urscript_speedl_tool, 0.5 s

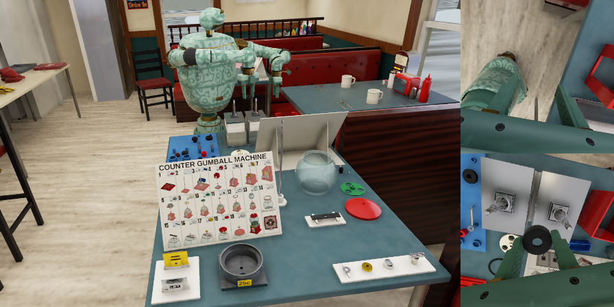R 78 512 1659, 0 100 0, 86 0 51, 41. L 269 600 1943, 1 100 0, 12 0 -99, 56. Base. Camera 778, -2 46 89, 100 4 0

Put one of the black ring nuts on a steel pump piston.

speedl(in_tool([-0.001, 0.081, 0.004, -0.01, 0.01, -0.18]), a=5) # right
rq_move(253) # right
speedl(in_tool([0.000, 0.000, 0.000, 0.00, 0.00, 0.00]), a=5) # left
rq_move(126) # left
set_base([0.000, 0.000, 0.000])
